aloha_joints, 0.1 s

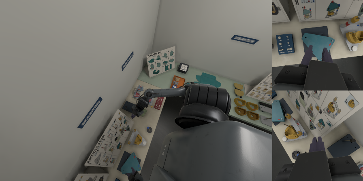R joints -21 43 -13 112 -51 -26 20, 293 -209 195, 22 48 -85, 91 -42 0, 4. L joints 0 46 -100 114 56 -50 32, 128 148 146, 41 -11 -91, -26 -96 0, 32. Torso joints 744. Base. Camera 188 -58 1019, 21 -43 -88, -90 -43 0
[-0.002, 0.802, -1.744, 1.997, 0.971, -0.876, 0.557, 0.34, -0.367, 0.745, -0.234, 1.953, -0.888, -0.460, 0.342, 0.04, 0.744, 0.000, 0.000, 0.000]

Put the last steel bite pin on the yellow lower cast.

[-0.002, 0.802, -1.745, 1.997, 0.973, -0.875, 0.556, 0.34, -0.518, 0.669, -0.251, 2.057, -0.709, -0.587, 0.303, 0.00, 0.744, 0.000, 0.000, 0.000]
